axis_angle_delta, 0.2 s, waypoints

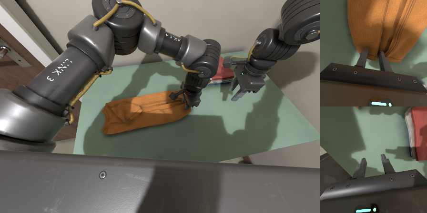R 435 -281 132, 0 0 -100, 100 0 0, 43. L 440 -104 22, 7 2 -100, 96 25 7, 32. Base. Camera 118 3 529, 51 3 -86, 5 -100 0

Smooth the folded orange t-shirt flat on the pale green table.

right position: 0.0 0.0 0.0; rotation: 0.25 -0.87 0.43 0.5
left position: -0.1 0.0 0.0; rotation: 0.11 0.99 0.01 0.6; gripper: 2.2
base: 0.0 0.0 0.0
